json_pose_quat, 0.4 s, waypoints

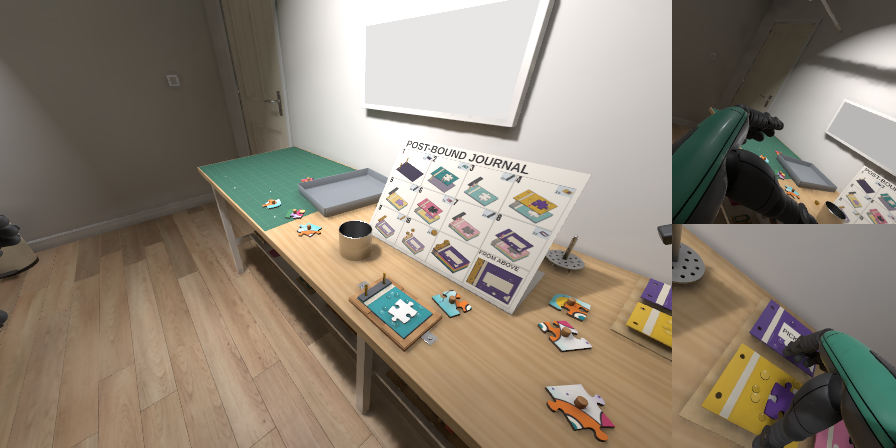R 582 -545 57, -1 1 -100, 69 -72 -1, 96, tips 15 -9 124, 22 102 125, 4 103 125, -12 103 122, -28 101 104. L 364 393 286, 69 -71 -14, -69 -60 -41, 96, tips 15 12 123, 21 -106 124, 4 -106 125, -13 -107 122, -28 -104 102. Base. Head 8 17. Camera 206 13 452, 85 13 -52, 13 -99 -3
{"right": {"position": [0.582, -0.545, 0.057], "rotation": [0.005, -0.928, -0.372, 0.004], "gripper": 0.096, "thumb": [0.015, -0.009, 0.124], "index": [0.022, 0.102, 0.125], "middle": [0.004, 0.103, 0.125], "ring": [-0.012, 0.103, 0.122], "little": [-0.028, 0.101, 0.104]}, "left": {"position": [0.364, 0.393, 0.286], "rotation": [0.119, 0.619, -0.433, 0.644], "gripper": 0.096, "thumb": [0.015, 0.012, 0.123], "index": [0.021, -0.106, 0.124], "middle": [0.004, -0.106, 0.125], "ring": [-0.013, -0.107, 0.122], "little": [-0.028, -0.104, 0.102]}, "base": [0.000, 0.000, 0.000], "head": [0.135, 0.296]}

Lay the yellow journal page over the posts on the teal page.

{"right": {"position": [0.581, -0.545, 0.028], "rotation": [0.002, -0.930, -0.369, 0.000], "thumb": [0.015, -0.008, 0.124], "little": [-0.028, 0.103, 0.104]}}
